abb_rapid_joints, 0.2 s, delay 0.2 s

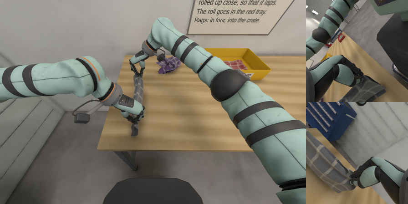R joints 92 18 -48 50 121 -90 -19, 595 71 135, 1 2 -100, 0 100 2, 0, tips 12 28 105, 18 40 105, 4 40 106. L joints 83 65 -59 133 117 -69 15, 348 62 133, 1 3 -100, 0 100 3, 0, tips 12 -31 104, 18 -41 105, 4 -39 106. Torso joints 206. Base. Head 0 42. Camera 166 2 470, 62 0 -79, 0 -100 0
T_ROB_R: MoveAbsJ [92.1,18.3,-48.0,49.6,120.9,-89.9,-19.0], vmax, fine, tool0;
T_ROB_R: g_MoveTo 0.0;
T_ROB_R: Set_thumb [12.3,28.3,105.5];
T_ROB_R: Set_index [17.9,39.6,104.7];
T_ROB_R: Set_middle [4.4,39.7,105.8];
T_ROB_L: MoveAbsJ [83.2,64.8,-59.3,133.2,116.6,-69.0,15.0], vmax, fine, tool0;
T_ROB_L: g_MoveTo 0.0;
T_ROB_L: Set_thumb [11.9,-31.5,104.1];
T_ROB_L: Set_index [18.4,-40.6,105.0];
T_ROB_L: Set_middle [4.1,-38.9,105.8];
Set_torso [205.8];
Set_base [0.0,0.0,0.0];
Set_head [0.0,42.0];

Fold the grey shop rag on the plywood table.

T_ROB_R: MoveAbsJ [86.0,23.0,-45.8,56.2,121.0,-88.0,-21.2], vmax, fine, tool0;
T_ROB_R: Set_thumb [16.1,61.1,89.9];
T_ROB_R: Set_index [15.1,21.5,95.3];
T_ROB_R: Set_middle [4.1,28.9,99.4];
T_ROB_L: MoveAbsJ [86.9,56.6,-64.7,130.5,111.3,-71.7,22.3], vmax, fine, tool0;
T_ROB_L: Set_thumb [15.8,-58.3,91.1];
T_ROB_L: Set_index [15.0,-22.3,94.9];
T_ROB_L: Set_middle [4.2,-28.6,99.8];
Set_base [0.1,0.1,0.0];
Set_head [0.0,41.9];
